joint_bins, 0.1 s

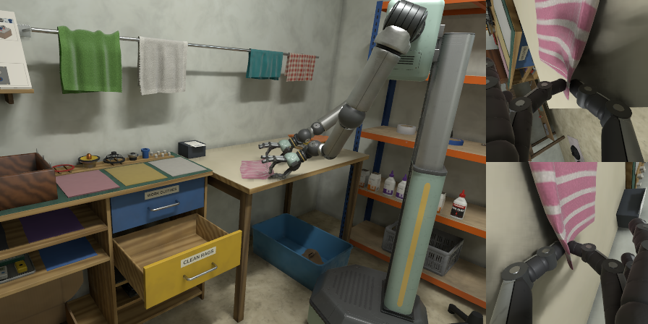R joints 22 25 -59 56 3 -3 45, 638 -165 791, 74 33 -58, 54 22 81, 0, tips 0 -11 144, 23 78 145, 0 7 146, -23 78 145. L joints 20 0 -86 48 59 -52 59, 529 76 790, 74 34 -58, -53 -23 -82, 1, tips 0 11 144, 23 -88 141, 0 -8 146, -23 -78 145. Torso joints 933. Base. Camera 76 1495 1286, 38 -88 -29, -91 -41 6

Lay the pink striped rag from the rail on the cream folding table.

127 129 128 128 129 129 128 0 128 128 128 128 128 128 128 128 128 128 128 128 128 127 127 126 128 128 130 1 128 128 128 128 128 128 128 128 128 128 128 128 129 128 128 128
